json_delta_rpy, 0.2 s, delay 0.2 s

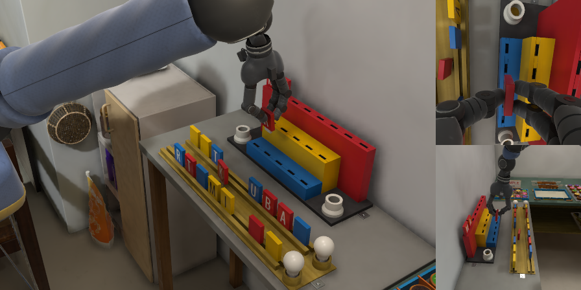R 694 -464 185, 19 -5 -98, 95 -25 19, 7, tips 0 -15 176, 15 15 178, -15 14 178. Camera -241 -1166 841, 61 57 -54, 68 -73 0

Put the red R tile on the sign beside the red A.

{"arm": {"position": {"x": 38.9, "y": 3.4, "z": 16.1}, "rotation": {"roll": -0.3, "pitch": -2.2, "yaw": 0.0}, "grip": 0.00}}
